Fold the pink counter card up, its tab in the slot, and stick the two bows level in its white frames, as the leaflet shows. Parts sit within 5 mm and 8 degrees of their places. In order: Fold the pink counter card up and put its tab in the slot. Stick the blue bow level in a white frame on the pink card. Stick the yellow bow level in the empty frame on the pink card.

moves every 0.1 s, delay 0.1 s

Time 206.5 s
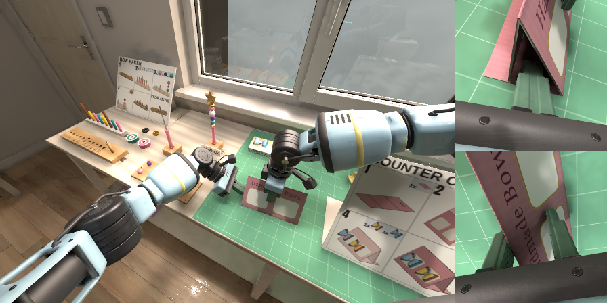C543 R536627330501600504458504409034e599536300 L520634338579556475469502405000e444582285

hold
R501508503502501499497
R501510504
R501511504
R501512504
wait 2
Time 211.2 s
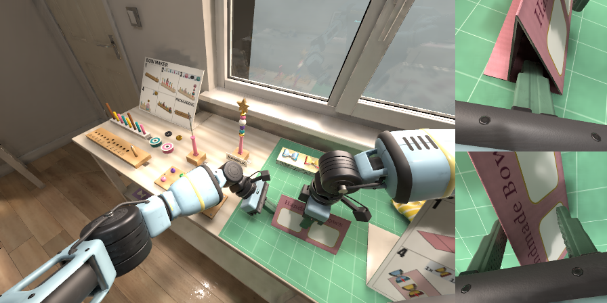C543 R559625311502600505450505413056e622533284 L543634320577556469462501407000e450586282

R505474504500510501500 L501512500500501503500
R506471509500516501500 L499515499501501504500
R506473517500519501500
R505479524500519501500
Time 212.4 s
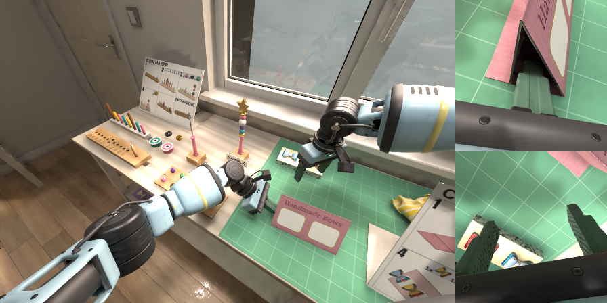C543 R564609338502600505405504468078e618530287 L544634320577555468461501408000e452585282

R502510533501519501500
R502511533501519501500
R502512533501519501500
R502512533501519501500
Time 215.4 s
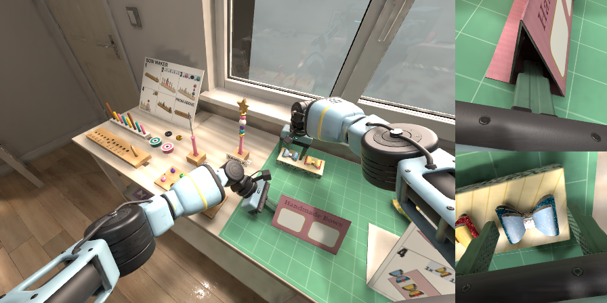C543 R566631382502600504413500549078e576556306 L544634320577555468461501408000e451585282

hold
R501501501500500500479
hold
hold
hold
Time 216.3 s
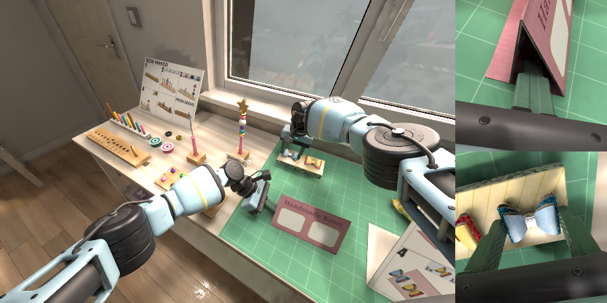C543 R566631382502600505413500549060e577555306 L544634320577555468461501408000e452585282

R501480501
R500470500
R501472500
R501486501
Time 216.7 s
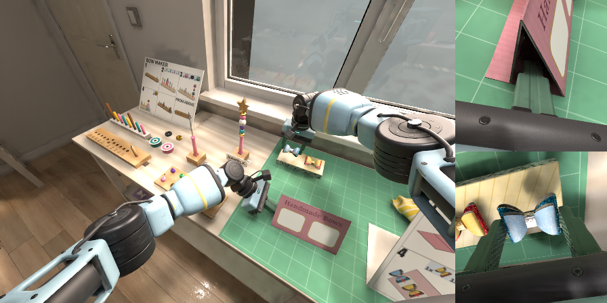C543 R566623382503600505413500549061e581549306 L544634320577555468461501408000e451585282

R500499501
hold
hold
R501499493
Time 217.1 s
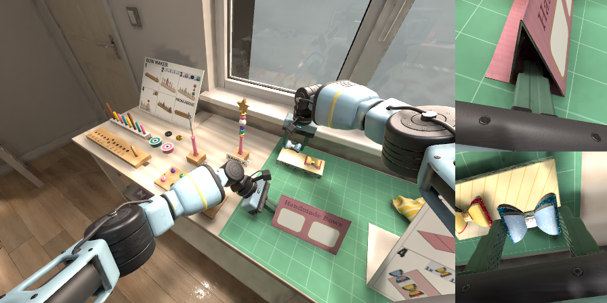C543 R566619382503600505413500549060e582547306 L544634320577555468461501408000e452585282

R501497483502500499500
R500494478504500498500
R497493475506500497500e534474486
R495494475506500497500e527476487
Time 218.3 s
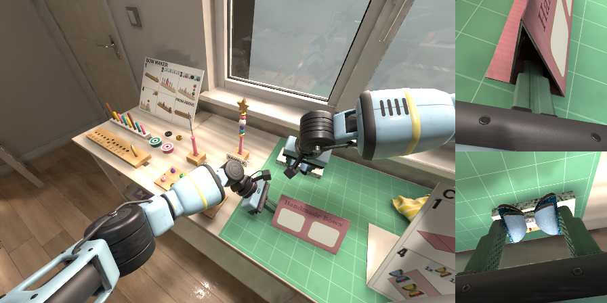C543 R558607344520589540412499548060e610525291 L544634320577555468461501408000e451585282

R482496458512500492500
R482506460513500492500
R483517462513500493500e455512525
R485526465513500493500
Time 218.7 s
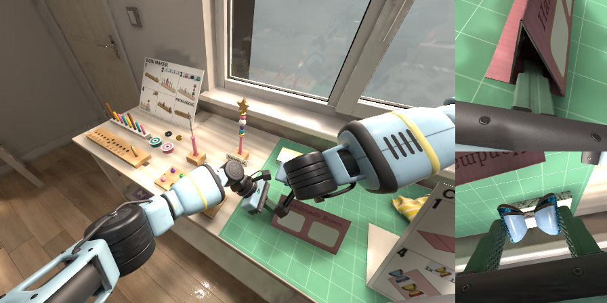C543 R550605325529577556412499547060e602524296 L544634320577556468461501408000e452585282

R488531467513500492500e438533525
R491535468513501492500e436544520
R492531472512500494500e443544512
R494524478509500495500e454535505
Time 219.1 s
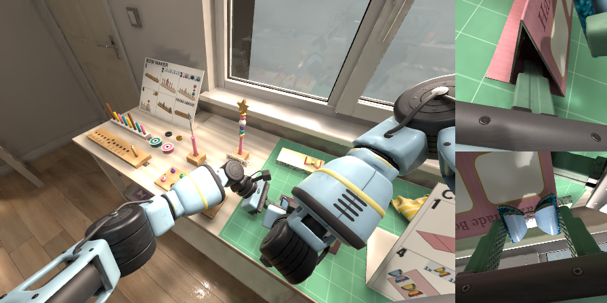C543 R545617310537561570412499547060e577538307 L544635320577555468461501408000e452585282

R497516486506500497500e466519501
hold
R500503500
hold
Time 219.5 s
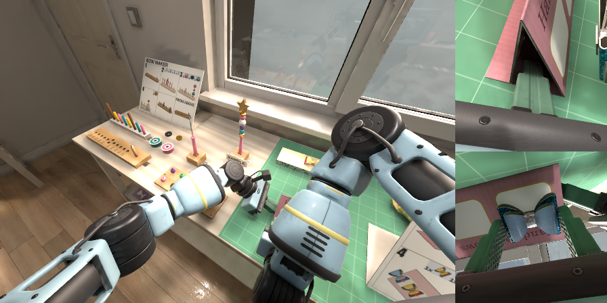C543 R543624303539552576411498546060e562548308 L544634320577555468461501408000e452585282

hold
R508506508499500499509
R515510515
R513510515499500499500
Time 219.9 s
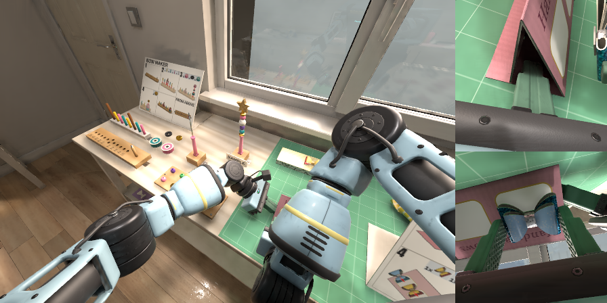C543 R544625304539552576411499546060e563548308 L544634320577555468461501408000e452585282

R508509512
R505507509499500500509
R503505507
R503505507500500500500
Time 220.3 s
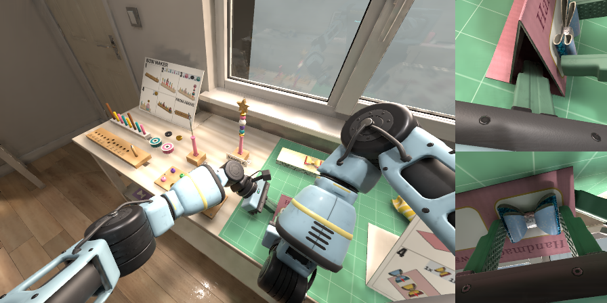C543 R548628309540552575411500546061e567547308 L544635320577556468461501408000e452585282

R503504506500500500517
hold
hold
L497515500
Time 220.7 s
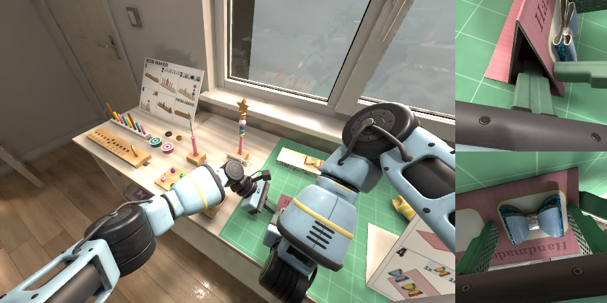C543 R548629310540552575411501546077e567547308 L544635320577556468461501408000e451585282

hold
hold
R497493499499500501500
R496483497497500502500
R499469501492501504500
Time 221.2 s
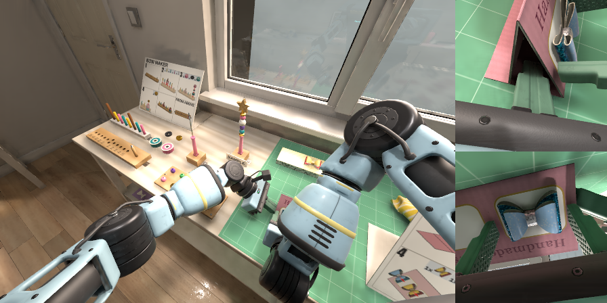C543 R547626309539554575411500546078e568546308 L544634320577555468461501408000e452585282

R504461509487501507500
R512465523485500508500
R518475535484500509500e574461471
R522484543484500510500e581490465
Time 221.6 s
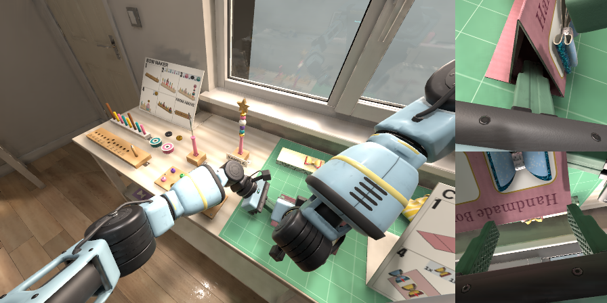C543 R551612315534570563411501546078e584526304 L544635320577555468461501408000e452585282

R525491545485500509500e573511466
R527497546485500509500e555523471
R528500546485500509500e537521478
R529505545484500508500
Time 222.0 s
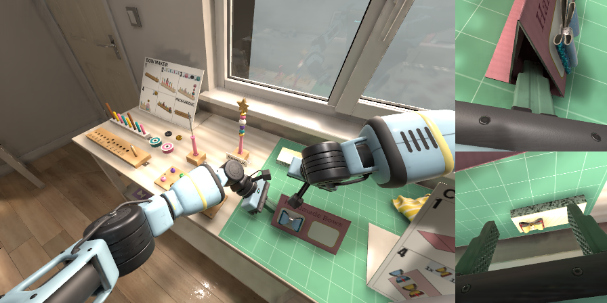C543 R561608334523586545412499548078e614527290 L544634320577556468461501408000e451585282

R529509543485500508500
R530513542485499509500
R531515540485499509500
R527515537487500508500
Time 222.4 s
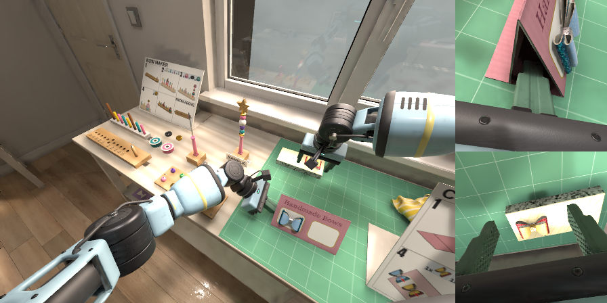C543 R574612352512597523412499548078e619532287 L544634320577555468461501408000e452585282

R523515534488500506500
R520513530489500505500
R515509526491500504500
R509505519494500503500
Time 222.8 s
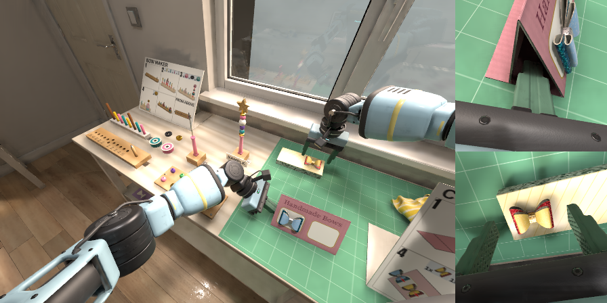C543 R583618365502600505412500548078e611539293 L544634320577555468461501408000e452585282

R504502510
hold
hold
hold
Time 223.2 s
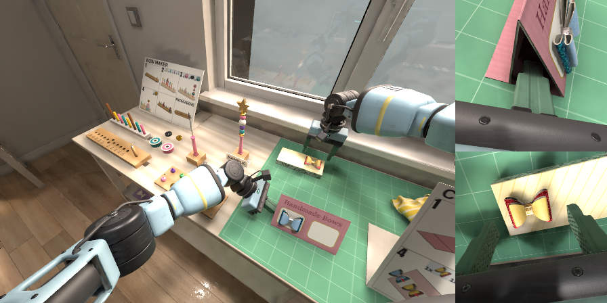C543 R584618369500600501412500548078e606542297 L544634320577555468461501408000e452585282

R502508503
R504515505
R505522506500501500500
R505525506
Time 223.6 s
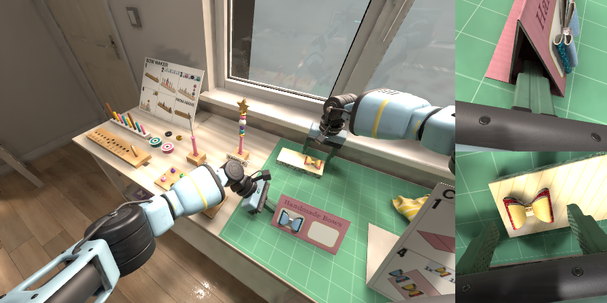C543 R585622370501600502413500548078e605544298 L544634320577555468461501408000e452585282

R503524504
R502520503
R500512502
hold
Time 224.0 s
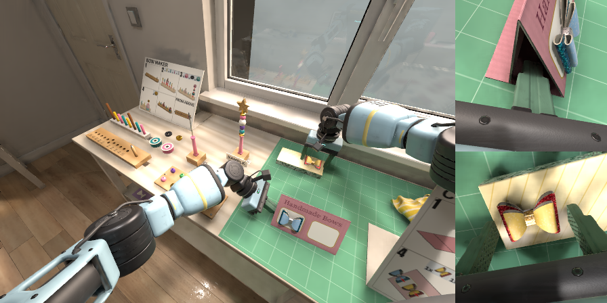C543 R586631371500600501413500549078e602550299 L544634320577555468461501408000e452585282

hold
hold
R501501501500500499479
hold
R501501501500500500500
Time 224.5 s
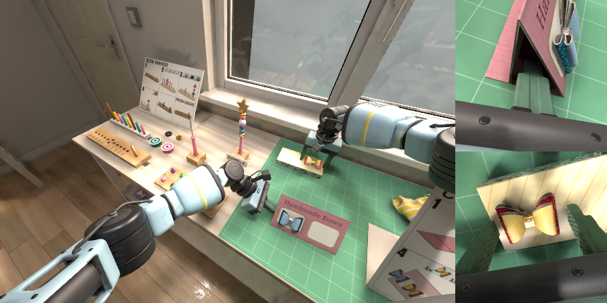C543 R586631371501600502413500549075e601551299 L544634320577555468461501408000e452585282

hold
R500500501
R500494501
R500485501500500500495
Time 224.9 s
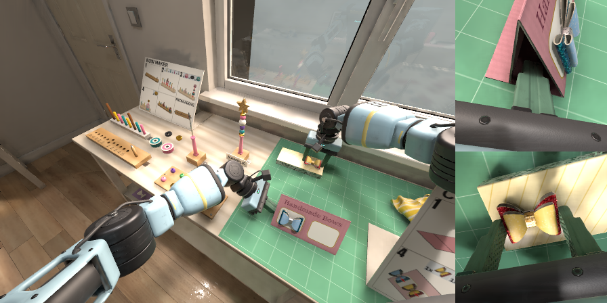C543 R586631371501600502413500549060e602550299 L544634320577555468461501408000e452585282

R500474501
R500469501
R500479501
R500493501
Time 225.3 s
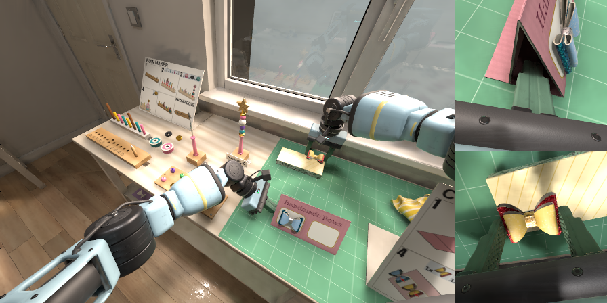C543 R586621371501600503413500549060e604545298 L544634320577555468461501408000e452585282

hold
hold
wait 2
R499502502 L496515500 B499499500
R495502504 L492515501 B498497498
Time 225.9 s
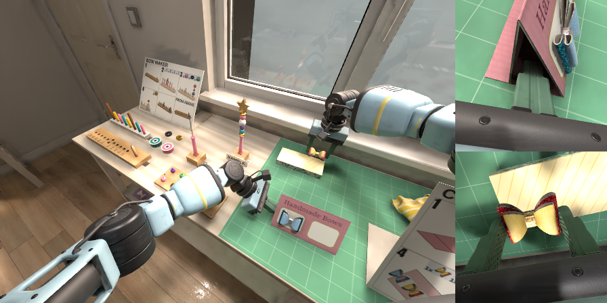C543 R586619371501600502413500549060e604544298 L544634320577555468461501408000e452585282

R490501505500499500500 L488515503500499504500 B497495497
R486501507e486498508 L485515504 B496493495
R483501509500499500500 L481515505500498504500 B495490494
R480501511500498501500 L478515506 B494488493
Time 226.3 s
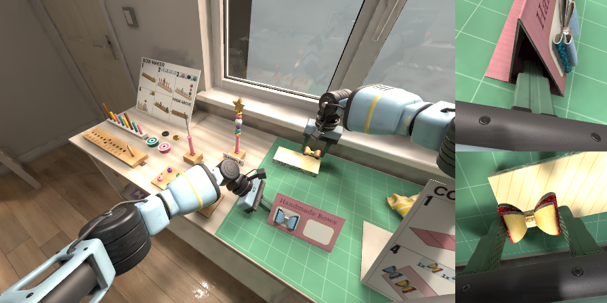C543 R581619373501600502412500548060e600544300 L540634322577555469462501407000e448586282

R478501511 L477516507500498504500 B493488492
R478502510500499500500 L477516507 B493488492
R478501510500498499500 L477516506501498504500 B493488492
R480501510 L479516505 B494489493
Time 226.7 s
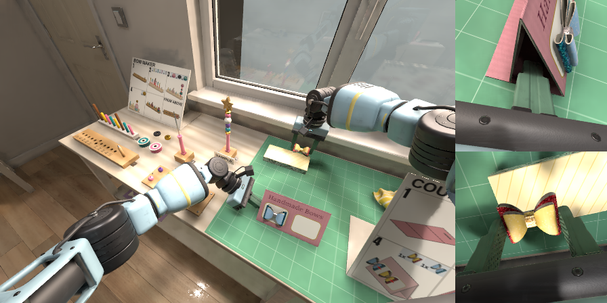C543 R572619377501600502411500546060e591545304 L531634325578555471464501407000e442586283

R483501508500499500500 L482516504500499504500 B495491494
R487501506 L485516503 B496493495
R492501505 L489516501500499504500 B497496497
hold
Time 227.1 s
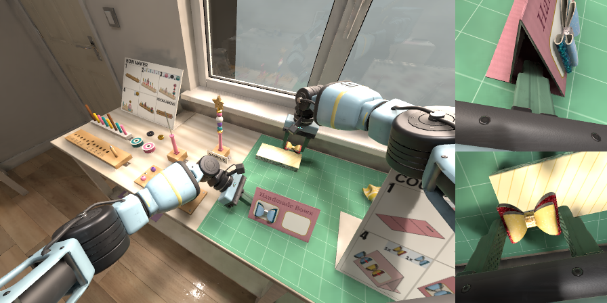C543 R565619380501600502411500545060e583547306 L525634327578556472466501406000e437586282

R499502502
hold
hold
hold
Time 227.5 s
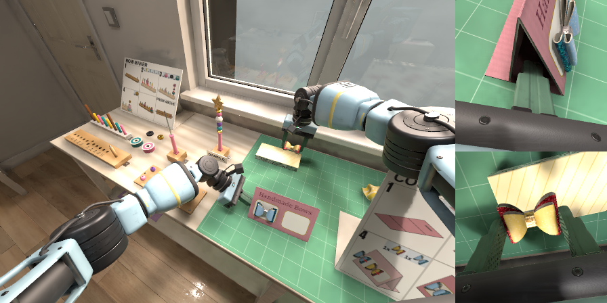C543 R564619380501600502411500545060e582547306 L525634327578556472466501406000e437587282

R496498493501500500500 L500504501500500501500
R491495484502500499500 L500508501500500502500
R490494477504500498500 L501510500
R490496474507500497500 L499512499
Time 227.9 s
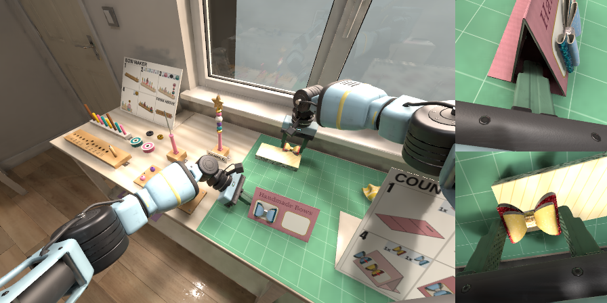C544 R562617375502600505410500545060e588544304 L525634327579555472466501406000e437587282

R490498473508500496500 L498514499500500504500
R488498471508500496500 L498515499
R487497466510499495500
R486494461512499494500
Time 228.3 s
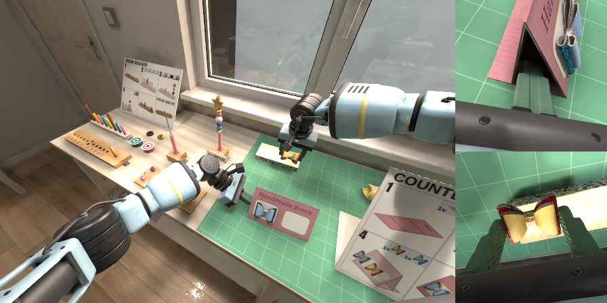C543 R558616363509598518410500545060e600536299 L525634328578556472466501406000e438586282

R484490458513500494500
R482486455513500493500e503480494
R482485454514500493500e498481497
R484486453514500493500e491485501
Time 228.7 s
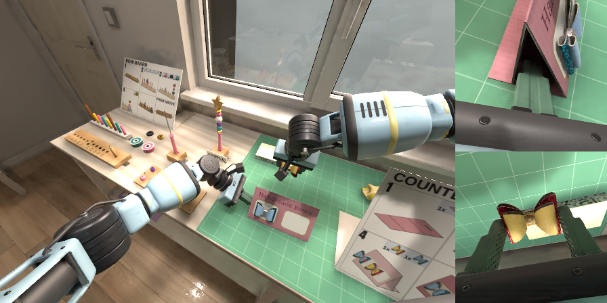C543 R551610344517591538410499543060e605527295 L525634328578556472466501406000e438586282

R487495452514500492500
R491504451515500492500
R496515452515500492500
R500523455515500492500
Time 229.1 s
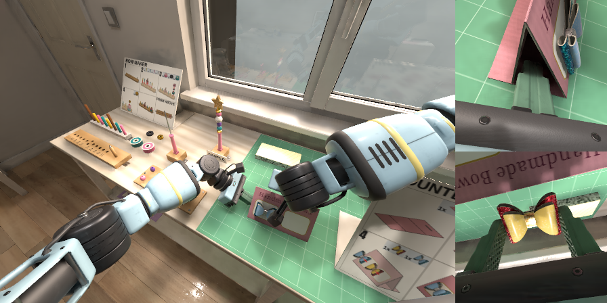C543 R546608323526577558409499542060e599524298 L525634328578555472466501406000e438586282

R503529458515500492500
R505531462514500493500
R505526471511500494500
R504519481508500496500e469532504
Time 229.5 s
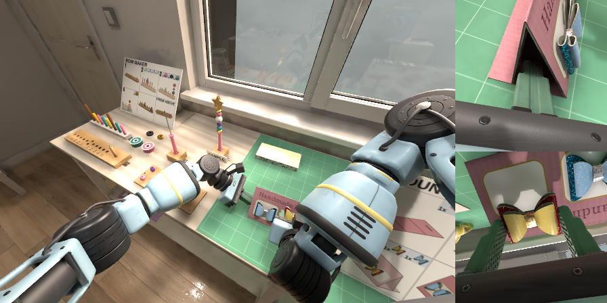C543 R547620305533560573409499542060e581541306 L526634328578555472466501406000e438586282

R503510491504500498500e482515501
R501504498e493504500
hold
hold
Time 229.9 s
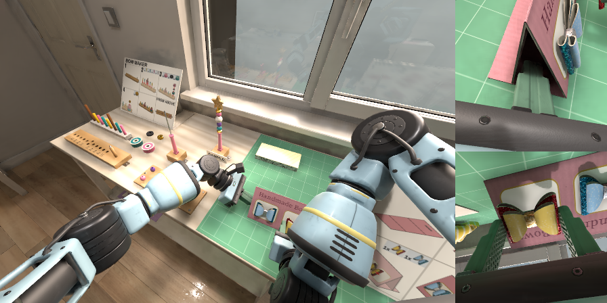C543 R548623301534555576409499542060e572550307 L525634328578555472466501406000e438586282

hold
hold
R502505506500501500509e495495501
R503509511e490490501
R504510512500501499500e494492501
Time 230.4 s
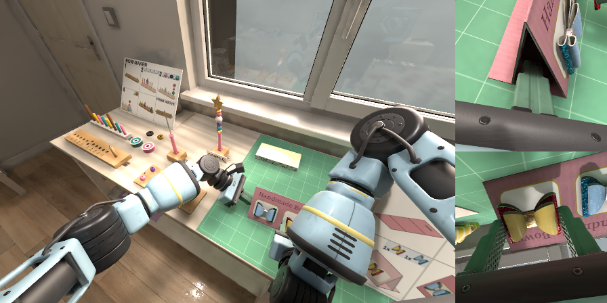C543 R548625302535555576409499542060e572549307 L525634328578555472466501406000e438586282

R505508511
R504507509499500500509
R503505507
R502503505
